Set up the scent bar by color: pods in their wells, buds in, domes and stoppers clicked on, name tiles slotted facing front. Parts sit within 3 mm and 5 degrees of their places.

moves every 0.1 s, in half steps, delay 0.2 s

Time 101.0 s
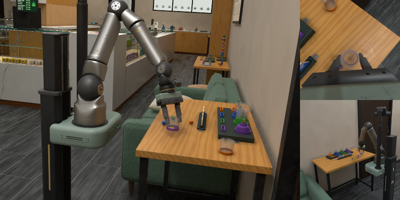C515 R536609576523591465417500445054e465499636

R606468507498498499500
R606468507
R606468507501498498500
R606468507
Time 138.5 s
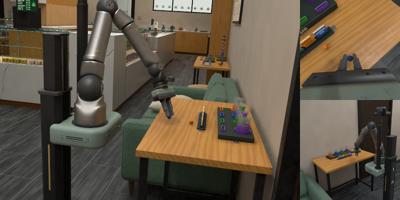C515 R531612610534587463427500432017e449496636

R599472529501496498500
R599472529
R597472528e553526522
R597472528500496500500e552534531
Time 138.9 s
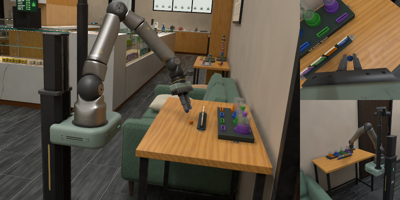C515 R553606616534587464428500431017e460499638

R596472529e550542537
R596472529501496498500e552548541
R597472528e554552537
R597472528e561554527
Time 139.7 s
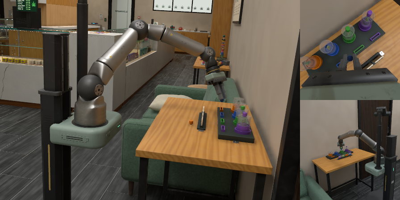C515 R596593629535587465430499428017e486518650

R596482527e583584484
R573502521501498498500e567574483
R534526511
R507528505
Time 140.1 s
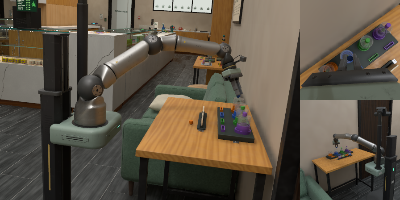C515 R618590635536587466432500427017e507539648

R499516502
hold
R500500500
hold
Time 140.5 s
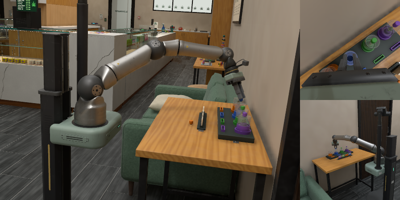C515 R619594635537587466432500427017e507541649

hold
R503508499499500502500
R504516498
R503520499
R500516500
R500518500
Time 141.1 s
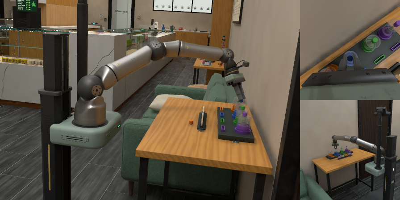C515 R620596635536587466432499427017e508543649

R501522498
R501532498
R501540498
R501542498
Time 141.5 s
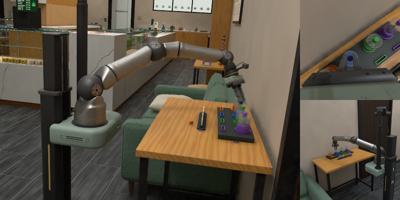C515 R620597635537586466432500426017e508543649

R501538498
R501522498
R500510500
R500506500
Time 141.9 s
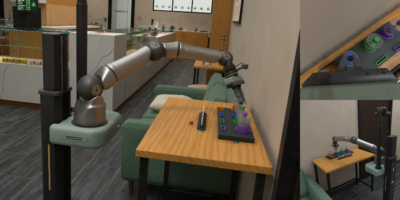C515 R620598635538586465432500426017e508543650

hold
hold
R500500500500500500500
hold
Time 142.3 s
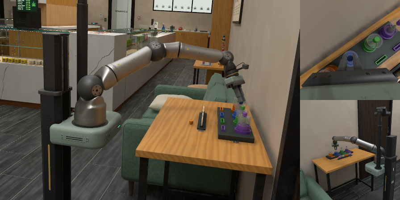C515 R620598635537586466432500426017e508543650

hold
hold
R500500500500500500518
hold
hold
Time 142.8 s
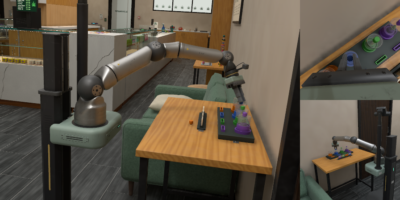C515 R620598635537586466432500427017e508543650

hold
R500494500
R496478499501500503500
R480470494502498501500
R445478482498496499500
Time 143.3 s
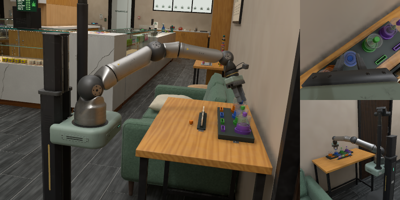C515 R620597635537586466432500426035e508543650

R412492476497494498500
R398504472498492496500
R394514467498492496500
R393516468497494498500
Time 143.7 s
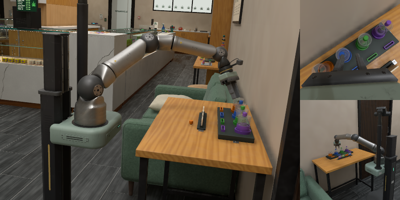C515 R609593632539586466435500424035e496531654

R395516469497494498500
R396516468497492498500
R396516468497492498500
R395516469497494498500
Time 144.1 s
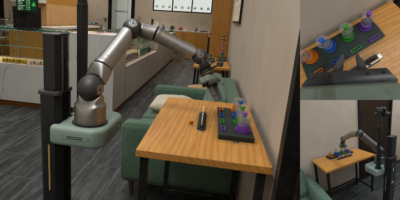C515 R585596625544584467439501421035e476516656

R404520471497494498500
R426528476498496499500
R454534486
R480532494
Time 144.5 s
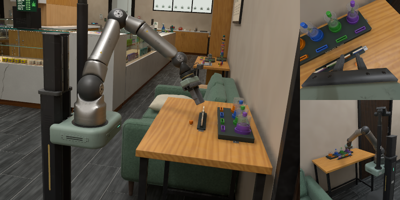C515 R563600619548582469444500417035e458506652

R496526499
R500514500
R500504500500498500500
hold
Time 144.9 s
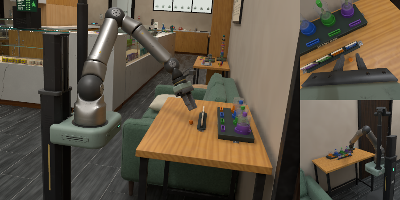C515 R557606617548582469445500417035e457506652

hold
hold
R502516501
R502534501
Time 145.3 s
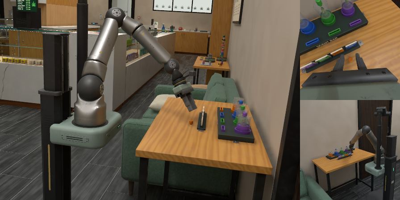C515 R557607617548582469446500416035e457506652

R502550501
R500558500
R500550500
R498532499
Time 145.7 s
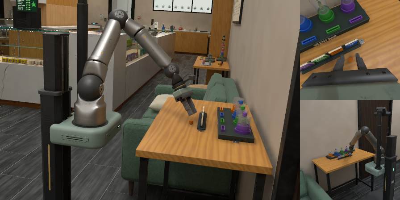C515 R557614617548582469445500416035e461508653

R498514499
hold
hold
hold
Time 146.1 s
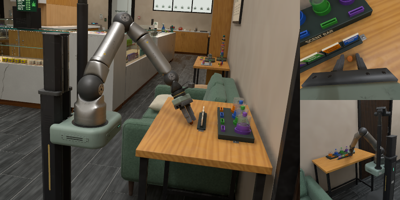C515 R557621617548582469445500416035e466511655

R500500500500500500473
hold
hold
hold
R502490501
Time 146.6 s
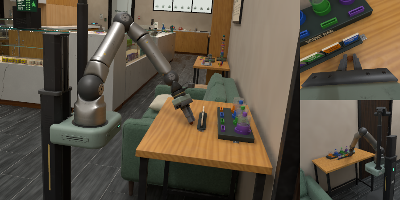C515 R557621617548582469445500416017e466511655

R502474501
R510452507
R525430517500496500500e470488494
R545430530500492500500e483494496
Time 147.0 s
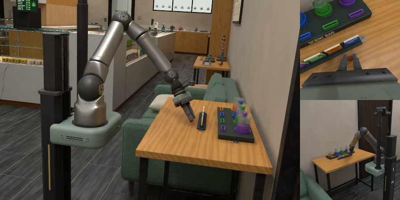C515 R558615617548582469446500416017e463509654

R564446544500490500500e511502498
R579462551500488500500
R583470556500486500500
R583474556500486500500
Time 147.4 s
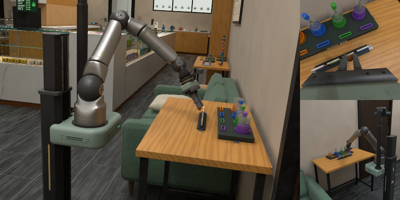C515 R571603626550582473452500412017e464509653

R583474556501486498500
R583476556501486498500
R584476558500486500500
R584476558500486500500
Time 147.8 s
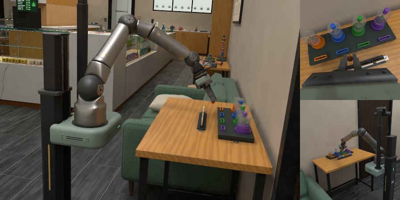C515 R590597639553582478461500408017e475514653

R583474556501486498500
R583474556501486498500
R583474556501486498500
R581480555501486498500
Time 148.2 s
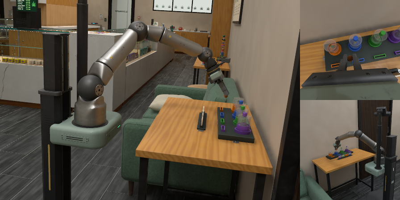C515 R606592650554582483470500405017e485520653

R579488551501486498500e571572493
R559506541501490498500e555568501
R527526521
R505526506
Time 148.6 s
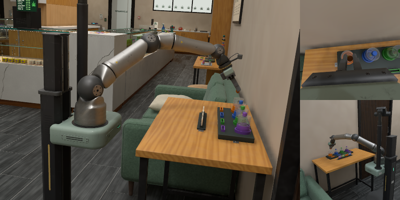C515 R624590662556582489480500402017e503537651

R499516502500498500500
R500506500
hold
hold
